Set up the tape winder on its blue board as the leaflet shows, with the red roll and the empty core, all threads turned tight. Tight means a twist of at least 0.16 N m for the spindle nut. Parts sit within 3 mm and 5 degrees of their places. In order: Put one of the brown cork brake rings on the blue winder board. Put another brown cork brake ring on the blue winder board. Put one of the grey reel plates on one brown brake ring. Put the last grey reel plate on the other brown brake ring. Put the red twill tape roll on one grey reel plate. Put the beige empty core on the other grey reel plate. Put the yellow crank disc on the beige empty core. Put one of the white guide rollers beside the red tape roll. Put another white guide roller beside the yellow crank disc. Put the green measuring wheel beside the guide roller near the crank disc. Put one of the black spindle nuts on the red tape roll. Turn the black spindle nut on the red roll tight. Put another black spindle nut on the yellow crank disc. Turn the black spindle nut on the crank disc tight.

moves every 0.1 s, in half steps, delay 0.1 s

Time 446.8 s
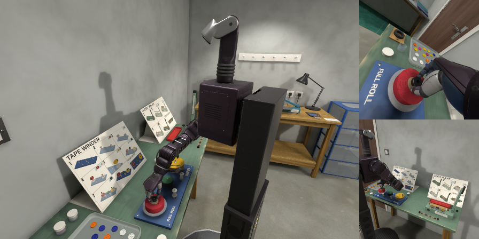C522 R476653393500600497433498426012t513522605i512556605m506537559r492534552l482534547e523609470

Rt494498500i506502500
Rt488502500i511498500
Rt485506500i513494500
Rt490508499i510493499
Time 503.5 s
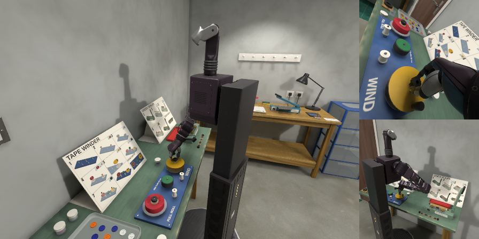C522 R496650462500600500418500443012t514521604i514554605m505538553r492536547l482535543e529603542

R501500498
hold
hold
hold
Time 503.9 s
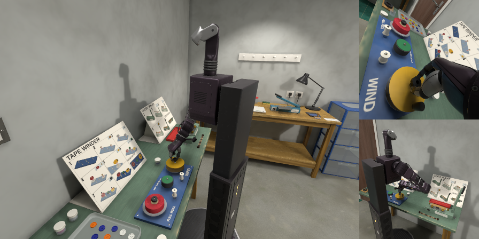C522 R496650462500600500418500443012t513521604i514554605m505538553r492536547l482535543e529603542

hold
R501502498
hold
hold
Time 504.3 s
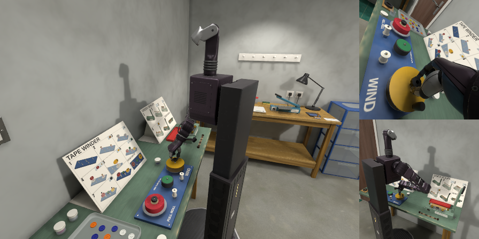C522 R496650462500600499418500443012t513521604i514554605m505538553r492536547l482535543e529603542

hold
R500502500
R500508500
R499512497
R499508497
R499500497
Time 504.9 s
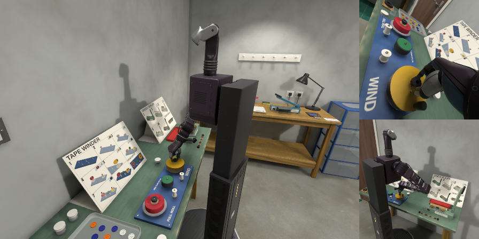C522 R496652462500600499418500443012t513521604i514554605m505538553r492536547l482535543e530603542

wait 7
R502502496
hold
hold
Rt504517495i502485495
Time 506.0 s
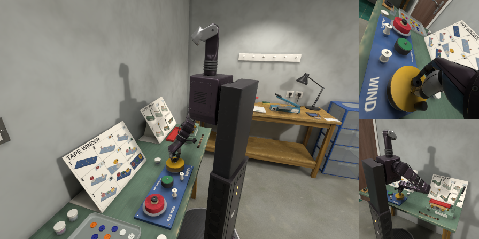C522 R496652462500600499418500443012t512521604i514554605m505538553r492536547l482535543e530604542

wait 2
Rt500506498i501494498m500500501r500500501l500500501
Rt499496500i500504500m500500502
Rt498495500i501504500r500499502l500499502
Rt494497500i506502500m500500502r500499502
R499500497t489501500i510498500m500500502
Rt487505500i512495500m500500502r500500501l501500501
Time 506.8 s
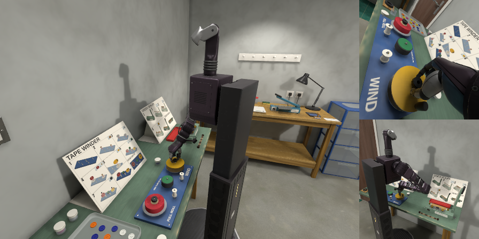C522 R496652462500600499418500443018t510517604i515558605m505538555r492535549l481534545e530604542

Rt491507500i508494500r500500501l501500501
Rt499509500i502492499m500500501
Rt507512499i495488497m500500501r500500501l500500501
Rt510514498i493487496
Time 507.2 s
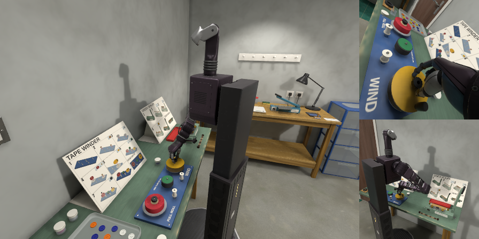C522 R496652462500600499418500443007t499524604i526550605m505538557r492535550l482534546e530604542

Rt512510499i494491497m500500501r500500501l500500501
hold
Rt511509498i494491496
Rt511510498i494491496
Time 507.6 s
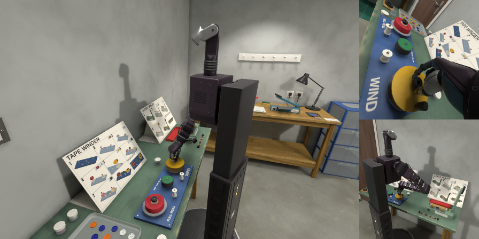C522 R496652462500600499418500443007t502524605i524550605m505537558r492535551l482534547e530604542

Rt512511497i494490496
Ri494490496
Rt511514496
Ri496488496
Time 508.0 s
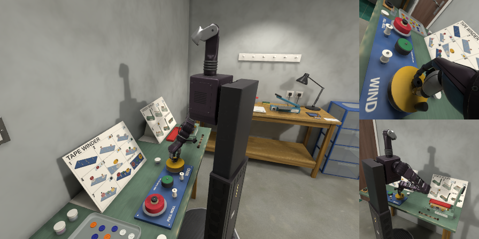C522 R496652462500600499418500443011t508521605i518553605m505537558r492535551l482534547e530604542

Rt508515496m500500501
Rt503500499i498501500
Rt501497499i499504499
Rt500496499i500505499
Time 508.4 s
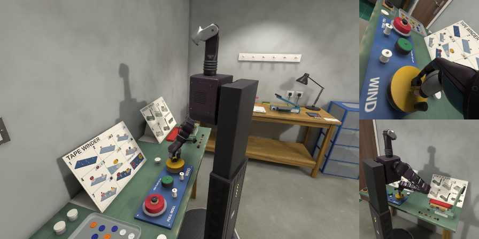C522 R496652462500600499418500443013t514520605i513555606m505537559r492535551l482534547e530604542

Rt496498500i504503500l500500501
Rt490500500i510500500
Rt485504500i513496500
Rt487507500i512494500
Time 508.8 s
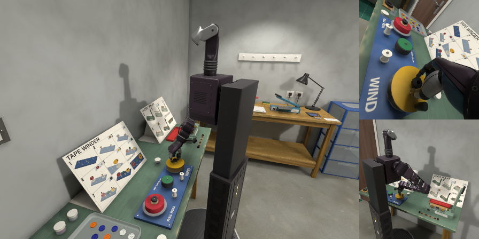C522 R496652462500600499418500443019t510517604i517559605m505538559r492535551l482534548e530604542

Rt495508500i505492500
Rt504511499i497489498
Rt509514498i492486496
Rt511510499
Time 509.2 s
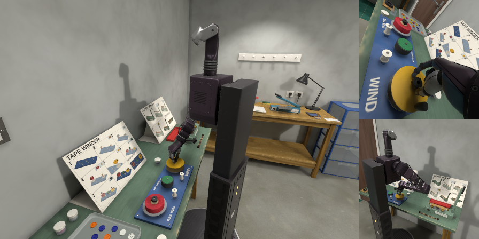C522 R496652462500600499418500443007t499525604i526550605m505538559r492535551l482534548e530604542

Rt511509499
Rt511509499i494491497
Rt511510498i494491496
Rt512511497i494491496
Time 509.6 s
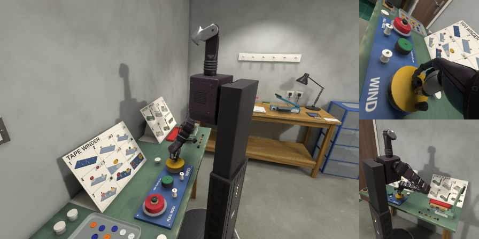C522 R496652462500600499418500443007t502524605i524550605m505538559r492535551l482534548e530604542

Ri494490495
Rt511513496
Rt510514496i496488496
Ri497487496
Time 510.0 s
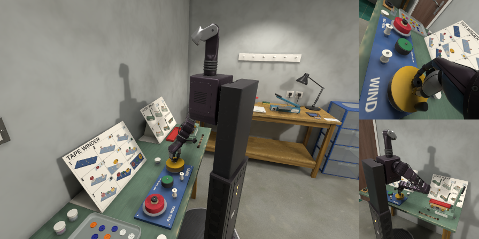C522 R496652462500600499418500443012t509521605i517553605m505538559r492535551l482534548e530604542

Rt503501499i496501500
Rt501498499i498503500
Rt500496500i499504500
Rt498497500i502503500
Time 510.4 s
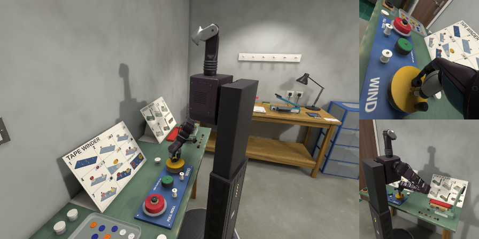C522 R496652462500600499418500443015t514519604i512556605m505538559r492535551l482534548e530604542

Rt492499500i507501500
Rt487503500i512497500
Rt486506500i513494500
Rt492508500i508493500
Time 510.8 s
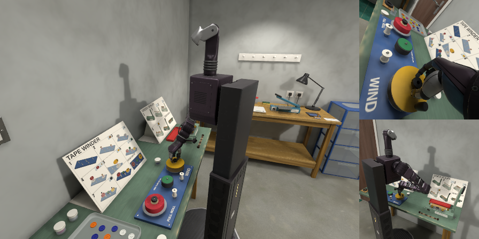C522 R496652462500600499418500443018t506517605i519558606m505538559r492535551l482534548e530604542

Rt501510499i501491498
Rt508513499i494488497
Rt510513498i492487496
Rt511509499i494490497
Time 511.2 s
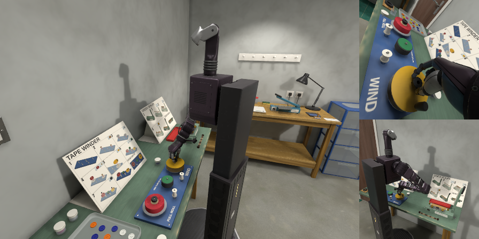C522 R496652462500600500418500443005t500525604i526549605m505538559r492535551l482534548e530604542

Ri494491496
Rt512509498
Rt512510497i494491495
Rt512511497i495490496
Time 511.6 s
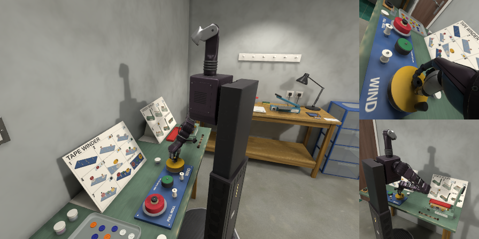C522 R496652462500600499418500443008t502524605i522551605m505538559r492535551l482534548e530604542

Rt512512497i495489496
Rt511513496i495488496
Rt510514496
hold
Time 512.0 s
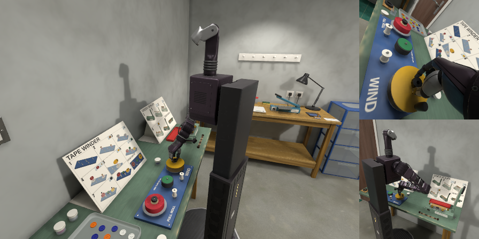C522 R496652462500600499418500443012t509521605i517554606m505538559r492535551l482534548e530604542

Rt503499500i498502500
Rt502496500i499505500
Rt500496499
Rt495498499i505502499
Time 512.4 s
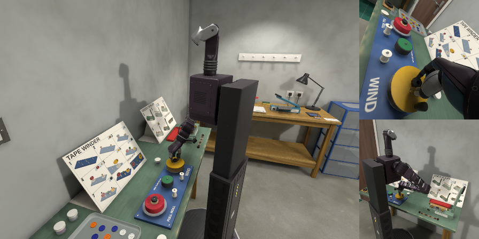C522 R496652462500600499418500443015t514519605i513557606m505538559r492535551l482534548e530604542

Rt489501500i510499500
Rt486505500i514495500
Rt489507500i510493500
Rt496509500i503492499
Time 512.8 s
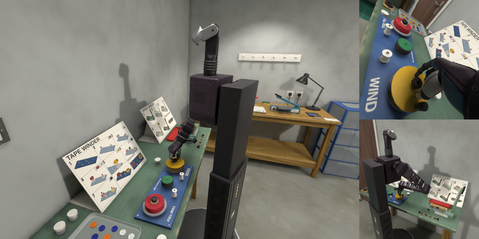C522 R496652462500600499418500443016t504518604i523557606m505538559r492535551l482534548e530604542

Rt505512499i496489497
Rt510514498i493487496
Rt512510499i494490497
hold
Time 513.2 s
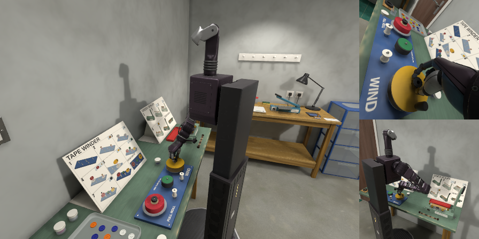C522 R496652462500600499418500443005t500526604i525549604m505538559r492535551l482534548e530604542

Ri494491497
Rt511510498i494491496
Rt512511497i494490496
Rt512512496i494490495
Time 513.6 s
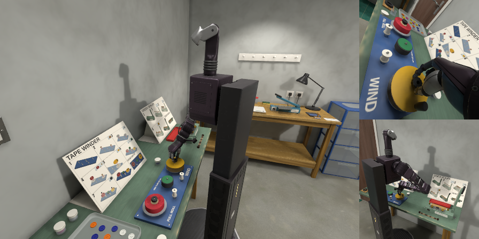C522 R496652462500600499418500443008t503523605i522551605m505538559r492535551l482534548e530604542

Rt512513496i495489495
Ri496488496
Rt509515496i498487496
Rt503500500i497501500
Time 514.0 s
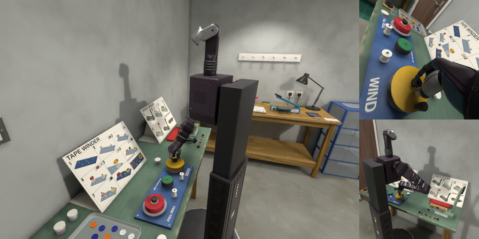C522 R496652462500600499418500443012t511521605i516554605m505538559r492535551l482534548e530604542

Rt502497500i498504500
Rt501496499i499505499
Rt498497499i502503499
Rt491500500i508500500
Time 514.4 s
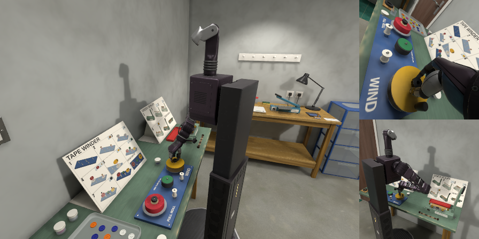C522 R496652462500600499418500443016t514518605i513557605m505538559r492535551l482534548e530604542

Rt486504500i512496500
Rt487506500i513494500
Rt494508500i507493500
Rt502510500i499490499
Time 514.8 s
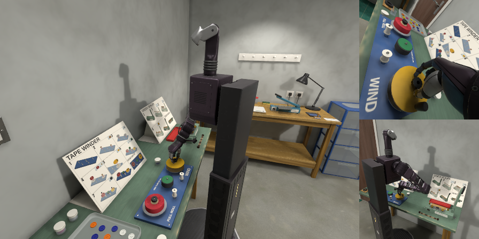C522 R496652462500600499418500443014t501520604i525555605m505538559r492535551l482534548e530604542

Rt508513499i493487497
Rt510514498i493487496
Rt511509499i494491497
Rt511509498i494491496
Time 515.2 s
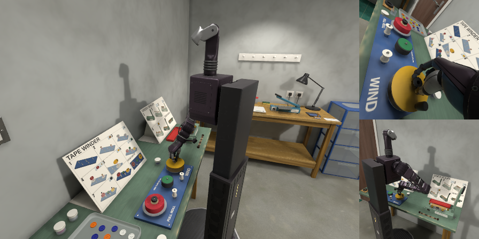C522 R497652462500600499418500443005t501525605i525549605m505538559r492535551l482534548e530604542

Rt512509498
Rt511511497i494491495
Rt511512497i494490496
Rt511513496i494490496
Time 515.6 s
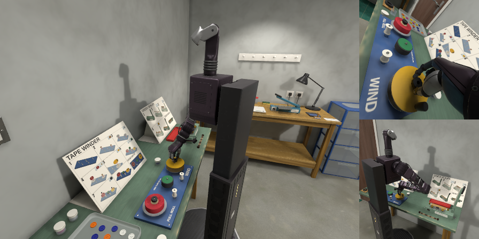C522 R496652462500600499418500443009t505522605i522551605m505538559r492535551l482534548e530604542

Rt510514496i495489496
Rt509515496
hold
Rt501499499i498502500
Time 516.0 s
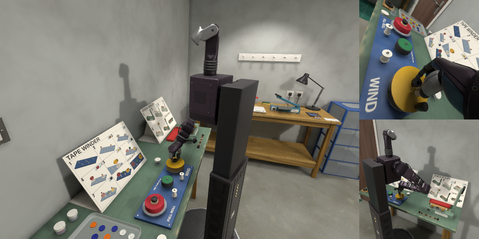C522 R496652461500600499418500443013t513521605i514554605m505538559r492535551l482534548e530604542

Rt500496499i498505500
Rt498496499i500505500
Rt493498500i506502500
Rt488502500i512498500
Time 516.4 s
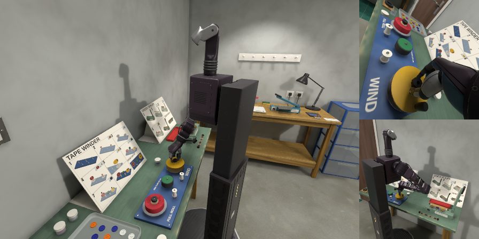C522 R496652462500600499418500443018t513517604i513559605m505538559r492535551l482534548e530604542

Rt486506500i514494500
Rt490508500i509493500
Rt498509500i501491499
Rt506512499i494488497
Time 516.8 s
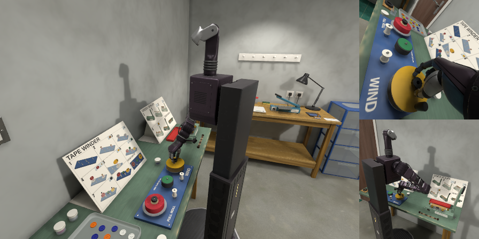C522 R496652462500600499418500443012t499521604i527554606m505538559r492535551l482534548e530604542

Rt510513498i492487495
Rt511509499i494490496
Rt512509499i495491497
Ri495491496
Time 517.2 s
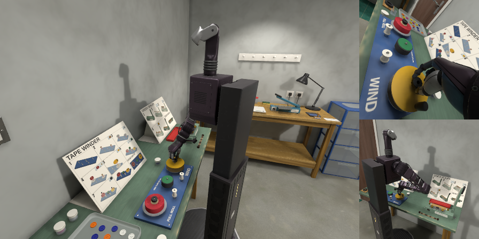C522 R496652462500600499418500443005t500525604i524549605m505538559r492535551l482534548e530604542

Rt512510498i494491496
Rt512511497
Rt512512496i494489495
Rt511513496
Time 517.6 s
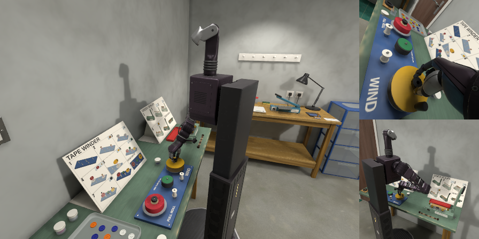C522 R496652462500600499418500443010t506522605i520553606m505538559r492535551l482534548e530604542

Rt511514496i496488496
hold
Rt504500500i497501500
Rt502497500i498504500
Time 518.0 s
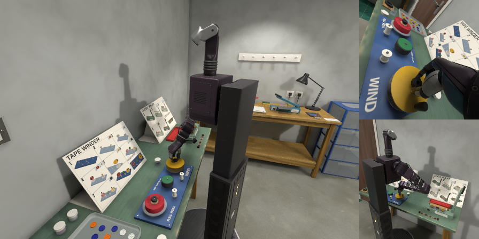C522 R496652462500600499418500443013t512521605i514555605m505538559r492535551l482534548e530604542

Rt501496499
R499502497t497497499i504502499
Rt490500500i509500500
Rt486504500i514496500
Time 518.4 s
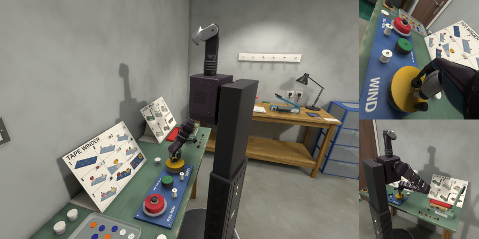C522 R496652462500600499418500443018t513517604i513558605m505538559r492535551l482534548e530604542

Rt487507500i512494500
Rt495508500i505492499
Rt503511499i497490498
Rt509514499i493487497
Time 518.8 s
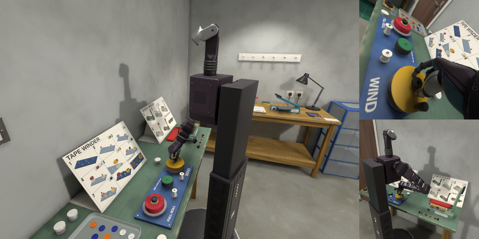C522 R496652462500600499418500443010t499523604i527553605m505538559r492535551l482534548e530604541

Rt512510499i494490497
hold
Ri494491496
Rt511510498i494491496
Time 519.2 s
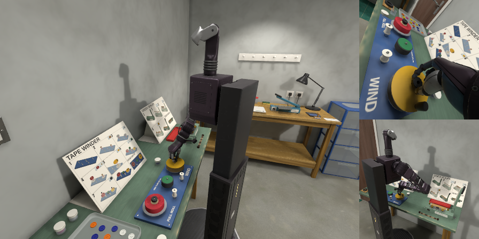C522 R496652462500600499418500443006t502525605i524549605m505538559r492535551l482534548e530604542

Rt512511497i494491496
Rt512512497i494490496
Rt512513496
Rt511514496i495489496
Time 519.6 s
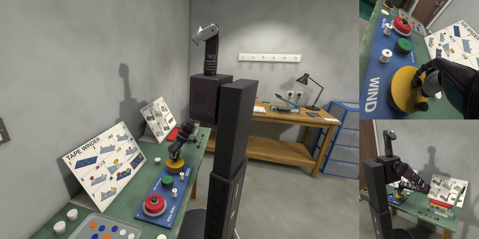C522 R496652462500600499418500443010t506522605i520552605m505538559r492535551l482534548e530604542

hold
Rt504501499i496501499
Rt502498499i498503499
Rt501496500i499505500
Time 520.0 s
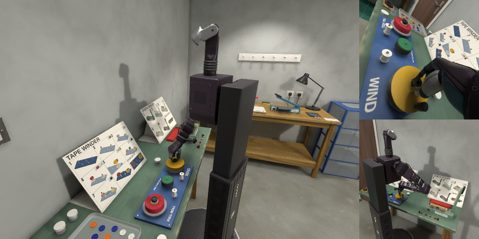C522 R496652462500600499418500443013t513520605i513554605m505538559r492535551l482534548e530604542

Rt499497500i502504500
Rt493499500i507501500
Rt487503500i512497500
Rt486506500i513494500
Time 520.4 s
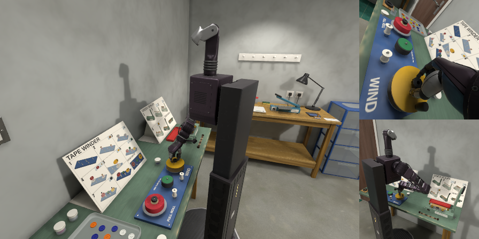C522 R496652462500600499418500443019t511517604i515559605m505538559r492535551l482534548e530604542

Rt492508500i508493500
Rt500510500i500491499
Rt507513499i494488497
Rt510514498i493487496
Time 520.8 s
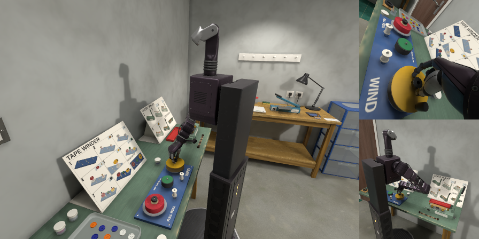C522 R496652462500600499418500443008t499524605i527551605m505538559r492535551l482534548e530604542

Rt512510499i495491497
Ri495491497
Rt512510498i494491496
Rt512511497i494491496
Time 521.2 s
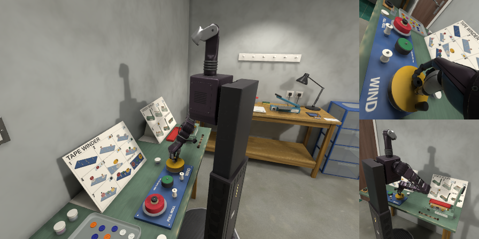C522 R496652462500600499418500443007t502524605i524549605m505538559r492535551l482534548e530604542

Ri494491495
Rt511513496i494490496
Rt511514496i495489496
Ri496488496
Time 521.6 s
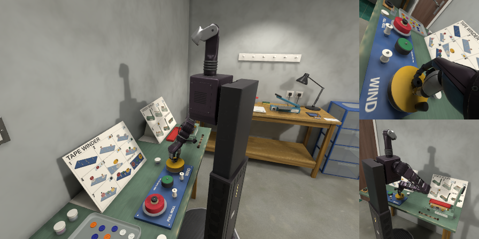C522 R496652462500600499418500443011t507521605i519553605m505538559r492535551l482534548e530604542

hold
Rt503500499i497502500
Rt501497499i498505500
Rt500497499i499505500
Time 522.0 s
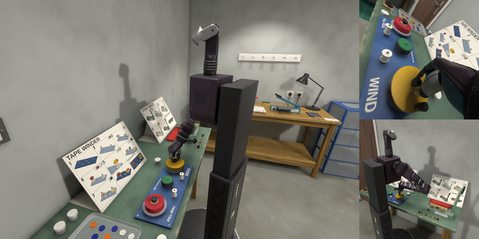C522 R496652462500600499418500443015t513519605i513555605m505538559r492535551l482534548e530604542

Rt495498500i504503500
Rt489501500i510499500
Rt486505500i514495500
Rt489507500i511493500
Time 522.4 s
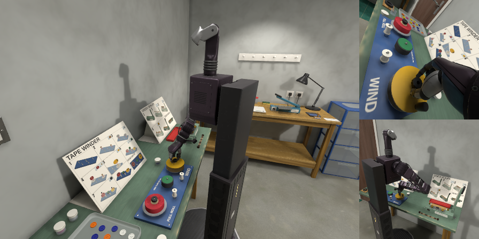C522 R496652462500600499418500443018t509517604i517559606m505538559r492535551l482534548e530604542

Rt497509500i504492499
Rt505512499i496489497
Rt509514498i492487496
Rt512510499
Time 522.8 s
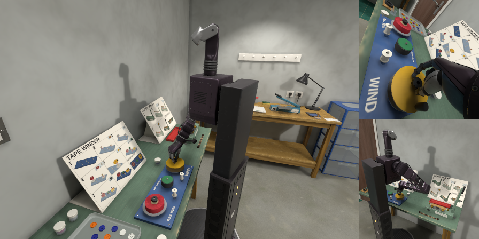C522 R496652462500600500418500443006t500525605i526549605m505538559r492535551l482534548e530604542

Ri494491497
hold
Rt511510498i494491496
Rt512511497
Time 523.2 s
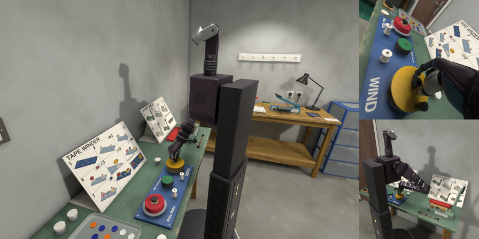C522 R496652462500600499418500443008t502524605i523550605m505538559r492535551l482534548e530604542

Rt512512496i494490495
Rt511513496
Rt510514496i496488496
hold
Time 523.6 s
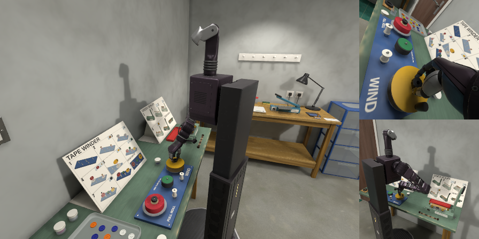C522 R496652462500600499418500443012t509521605i516553605m505538559r492535551l482534548e530604542

Rt504501499i498501500
Rt502497500i499503500
Rt501496500i499504500
Rt498498500i503503500
